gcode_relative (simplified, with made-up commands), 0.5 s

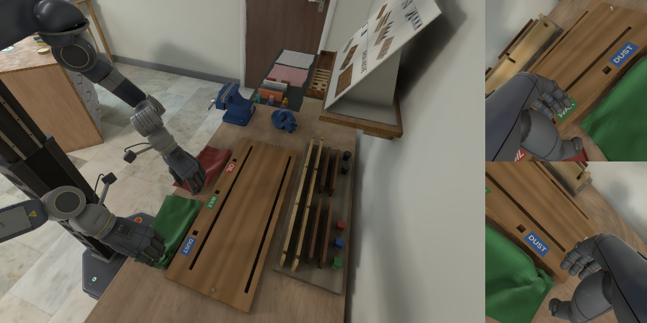R 457 -123 98, 0 0 -100, 98 20 0, 42, tips 15 18 124, 21 76 126, 4 75 125, -13 76 122, -28 78 110. L 455 89 98, 1 0 -100, -98 20 -1, 43, tips 14 -18 124, 21 -76 125, 4 -76 125, -13 -77 122, -28 -78 109. Base. Camera 776 -279 720, -23 64 -74, 94 35 1

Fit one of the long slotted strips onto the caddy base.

T1 G91 G1 X-3.7 Y-1.6 Z7.8 A0.0 B0.0 C0.0 S44.0
T1 M100 (thumb) 0.5 -1.0 0.0
T2 G91 G1 X-2.9 Y2.2 Z8.0 A0.0 B0.0 C0.0 S44.0
